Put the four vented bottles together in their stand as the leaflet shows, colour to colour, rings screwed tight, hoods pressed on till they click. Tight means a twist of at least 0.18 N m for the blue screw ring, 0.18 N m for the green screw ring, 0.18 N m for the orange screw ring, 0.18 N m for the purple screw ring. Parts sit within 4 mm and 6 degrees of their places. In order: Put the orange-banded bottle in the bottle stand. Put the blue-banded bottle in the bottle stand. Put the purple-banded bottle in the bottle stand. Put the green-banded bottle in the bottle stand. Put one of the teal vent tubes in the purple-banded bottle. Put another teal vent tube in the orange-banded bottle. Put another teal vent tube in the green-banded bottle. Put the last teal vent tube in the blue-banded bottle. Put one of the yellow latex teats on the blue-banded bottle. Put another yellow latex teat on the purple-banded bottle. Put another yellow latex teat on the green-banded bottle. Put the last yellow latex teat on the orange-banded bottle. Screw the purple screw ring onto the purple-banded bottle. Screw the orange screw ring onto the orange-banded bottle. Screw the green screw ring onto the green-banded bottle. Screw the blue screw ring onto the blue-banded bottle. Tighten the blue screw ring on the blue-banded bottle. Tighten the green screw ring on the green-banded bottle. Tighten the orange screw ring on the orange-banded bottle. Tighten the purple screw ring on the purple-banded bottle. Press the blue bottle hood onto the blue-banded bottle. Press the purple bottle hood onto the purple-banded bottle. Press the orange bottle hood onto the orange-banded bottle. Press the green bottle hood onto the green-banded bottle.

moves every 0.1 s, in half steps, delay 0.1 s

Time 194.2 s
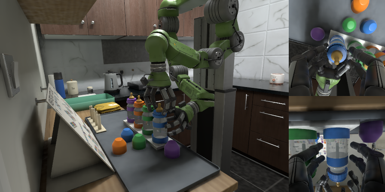C513 R514570412416528454548500412063t518461647i518539647m482540647r482461647e550526512 L512553411500600501430500572054t518535647i518465647m482465646r482535647e576506453

Rt500512500i500488500m500488500r500512500 L502510504t500488500i500512500m500512500r500488500
Rt500512500i500488500m500488500r500512500 Lt500497499i500504499m500503499r500496499
Rt500507498i500488497m500488497r500510498 Lt500492497i500513496m500512496r500488496
Rt500516495i500475492m500475492r500522493 Lt500483494i500525491m500525491r500476491
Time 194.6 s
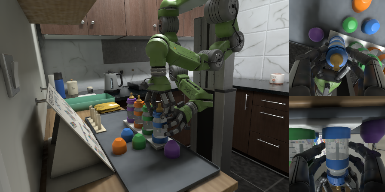C513 R514570412416528454548500413051t518467648i518534648m482534648r482467648e550526512 L512555411500600500430500572040t518528646i518472646m482472646r482527647e576507453

Rt500524491i500464486m500465486r500533487 Lt500477492i500533487m500532488r500468487
Ri500467488m500467488 L500498503
L500498503498522499500t500480493i500528489m500527490r500472489
R502498504 L500498503498566499500t500485495i500521493m500520494r500479493
